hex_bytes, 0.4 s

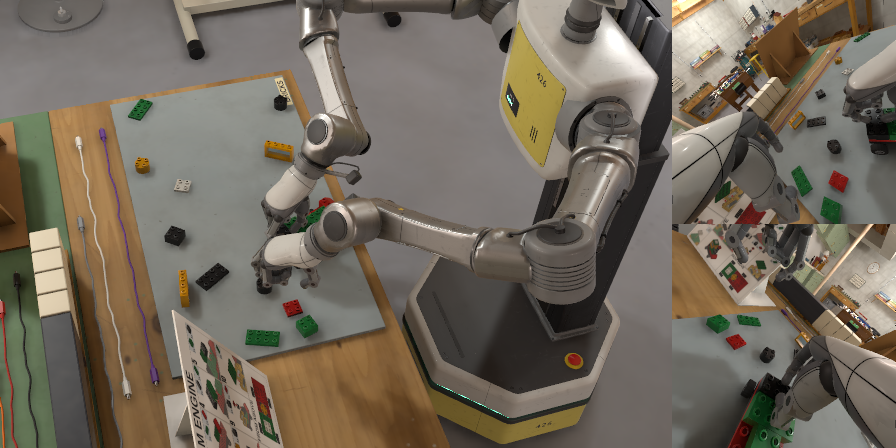R -42 1447 1199, -2 100 -2, -77 -3 -63, 6, tips 17 35 121, 18 66 123, 7 48 68, -11 47 60. L -38 1357 1016, 0 100 1, 99 0 -15, 34, tips 14 -16 126, 17 -86 127, 7 -47 80, -11 -44 71. Base. Camera 1518, 3 76 65, 100 -4 0

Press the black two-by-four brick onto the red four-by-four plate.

8027F67D5800800800FF48008008008008008008008008008008008008028047FC800800800AC0800800800800800800800800800800800800800800800
